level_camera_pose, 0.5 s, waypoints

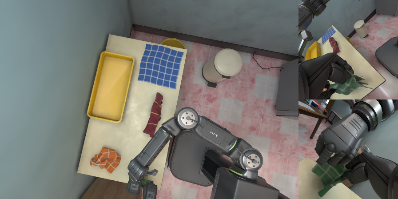R -63 867 -365, -4 98 -20, -21 -21 -96, 0, tips 14 38 102, 20 46 106, 4 45 105, -10 40 103, -24 42 92. L 13 868 -384, -4 98 -20, -21 -20 -96, 0, tips 9 -41 101, 19 -43 105, 3 -48 107, -11 -40 102, -23 -40 92. Base. Camera 995, 0 100 8, 100 0 0
R484717159496598480479479404000t500500500i500500500m500500500r500500500l500500500 L503717154496598480479480404000t500500500i500500500m500500500r500500500l500500500 B500500500

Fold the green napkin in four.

R484717158496598480479479405000t502520489i496483492m500493496r500501500 L504717154496598480479480404000t507482490i497514493m501513494r500501499
